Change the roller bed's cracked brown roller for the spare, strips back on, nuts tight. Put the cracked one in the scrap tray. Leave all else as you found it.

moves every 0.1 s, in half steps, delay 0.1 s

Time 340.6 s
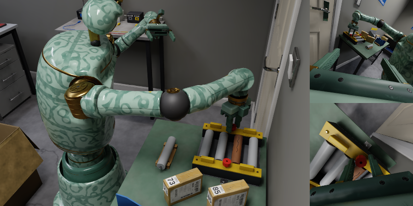C534 R567676458500600501592500539037e508617417 L505631585527517405406484470110e431664631

R499500502498622499500
R499500502501620498500
R499500502501620498500
R498498499500620500500
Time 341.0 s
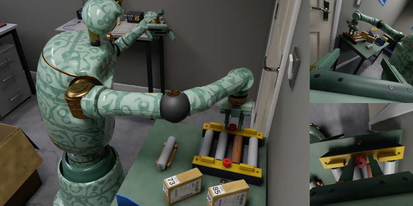C534 R567676459500600501583501445037e508619417 L505631585527517405406484470110e431664631

R500498500500620500500
R500498500500620500500
R500500500500620500500
R497500500500620500500
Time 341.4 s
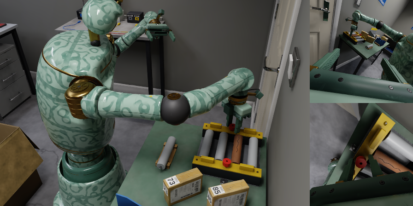C534 R567676458500600501522501402037e508621417 L505631585527517405406484470110e431664631

R497500500500620500500e500522497
R498500499500618500500
R500498500498620499500
R500498500498618499500
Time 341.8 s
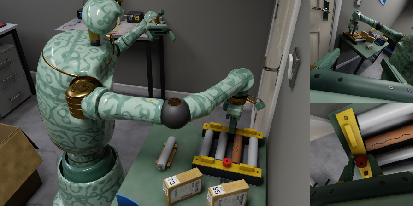C534 R567676458500600501432501427037e508625416 L505631585527517405406484470110e431664631

R499498502500620500500
R500500500501620498500
R500498500500622500500
R497500500500620500500
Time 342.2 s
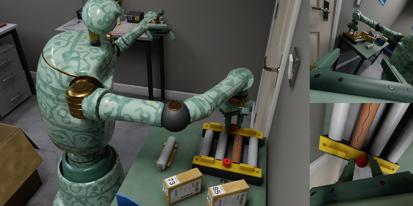C534 R567676458500600501400500494037e508628417 L505631585527517405406484470110e431664631

R497500500500620500500
R498500499500620500500
R500498500500616500500
R499498502500598500500
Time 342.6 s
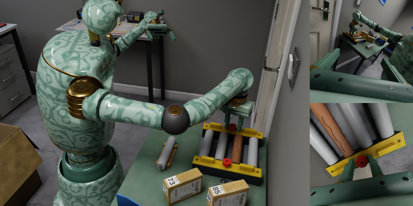C534 R567676458500600501437499578037e508631417 L505631585527517405406484470110e431664631

R499500502500574500463
R500498500500542500500
R498500499500516500500
hold
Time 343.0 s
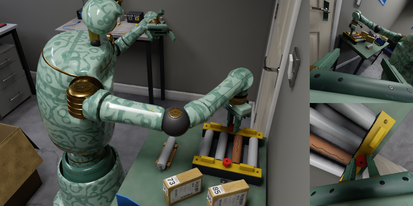C534 R567676459500600501460499592027e508633418 L505631585527517405406484470110e431664631

hold
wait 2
R498500499500472500500
R498500499500442500500
R498500499498414499500e500494497
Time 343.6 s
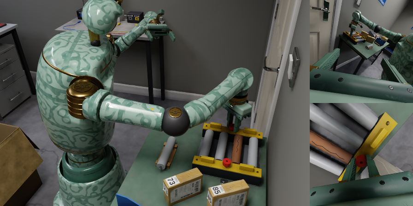C534 R567676459500600501443499582027e508632418 L505631585527517405406484470110e431664631

R498500499498392499500
R498500499500382500500
R500500497500380500500
R500500497498382499500
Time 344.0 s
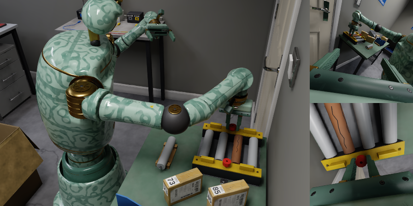C534 R567676459500600501401500515027e508629417 L505631585527517405406484470110e431664631

R500500497498380499500
R501500496498378499500
R503500497498378499500
R503500497498380499500
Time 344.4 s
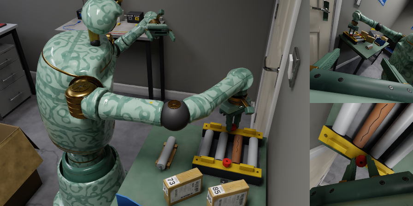C534 R566676459500600501425501434027e508625416 L505631585527517405406484470110e431664631

R503500497498378499500
R503500497498380499500
R503500497498380499500
R504500498498380499500
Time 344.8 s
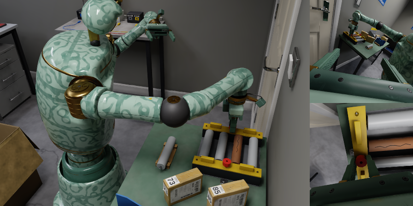C534 R566676459500600501512501401027e508621416 L505631585527517405406484470110e431664631

R504500498498378499500
R504500498498378499500e502494501
R504500498498378499500
R503500500498380499500
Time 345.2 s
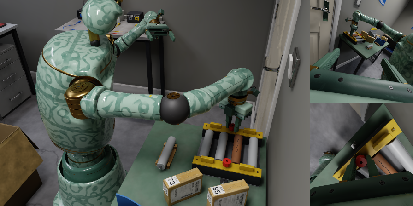C534 R566676458500600501577501436027e508619416 L505631585527517405406484470110e431665631

R503500500498378499500
R503500500498380499500
R503500500500380500500
R502500501500378500500
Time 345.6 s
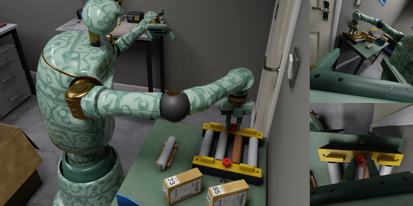C534 R567675458500600501598500518027e508617417 L505631585527517405406484470110e431664631

R502500501498380499500
R500500500498378499500
R500500500500384500500
R500500500500400500500
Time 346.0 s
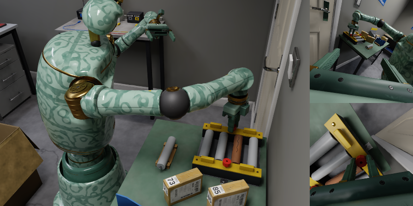C534 R567675459500600501551499586027e508615417 L505631585527517405406484470110e431665631

R498500499500424500510
R498500499500458500500
hold
hold
